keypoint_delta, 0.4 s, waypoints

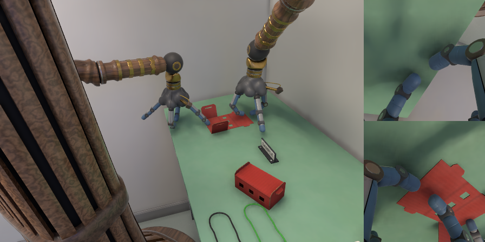R 212 559 906, -15 99 -2, -97 -15 -17, 25, tips 0 -22 163, 145 0 159, 0 22 163, -145 0 159. L -107 566 915, -12 99 3, -19 1 -98, 25, tips 0 23 163, 147 0 157, 0 -22 163, -146 0 157. Base. Camera 576, -7 52 85, 99 13 0

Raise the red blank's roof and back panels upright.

R496512510505501500498500493t500500500i502500499m500500500r497500497 L503508497481498498483498507i478502516m500499500r501500500 B500500500
